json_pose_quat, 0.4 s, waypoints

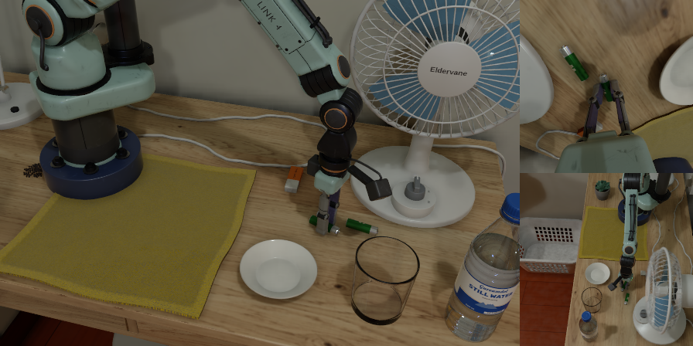R 328 268 20, 0 0 -100, 39 -92 0, 13. Camera 776 -133 582, -67 41 -62, 51 86 2
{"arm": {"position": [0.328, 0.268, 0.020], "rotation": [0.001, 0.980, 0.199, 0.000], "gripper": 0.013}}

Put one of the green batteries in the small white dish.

{"arm": {"position": [0.331, 0.259, 0.042], "rotation": [-0.005, 0.979, 0.204, 0.000], "gripper": 0.000}}
